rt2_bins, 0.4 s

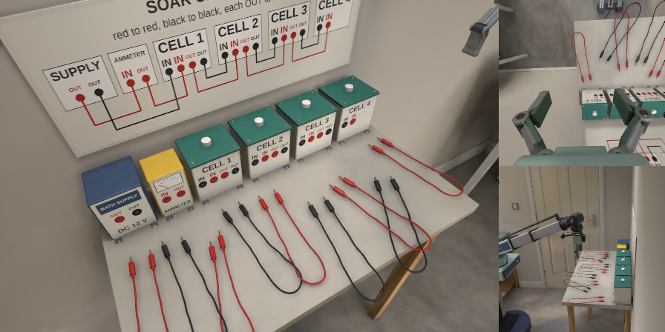R 848 -335 349, 0 0 -100, 0 100 0, 96. Base. Camera 555 308 629, 64 -29 -72, -46 -88 -6

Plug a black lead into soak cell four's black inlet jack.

0 128 128 128 128 128 128 0 201 129 128
